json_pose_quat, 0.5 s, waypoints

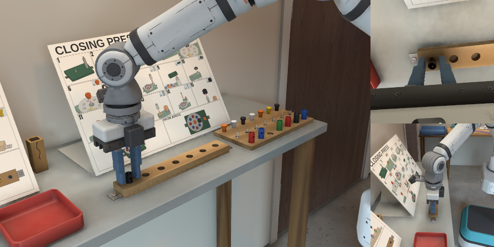R 411 561 29, 0 1 -100, 20 -98 -1, 24. Camera -276 777 424, 83 -42 -38, -46 -89 -3
{"arm": {"position": [0.411, 0.561, 0.029], "rotation": [0.004, -0.995, -0.100, -0.002], "gripper": 0.024}}

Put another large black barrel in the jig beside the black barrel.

{"arm": {"position": [0.416, 0.524, 0.075], "rotation": [0.004, -0.990, -0.141, -0.002]}}
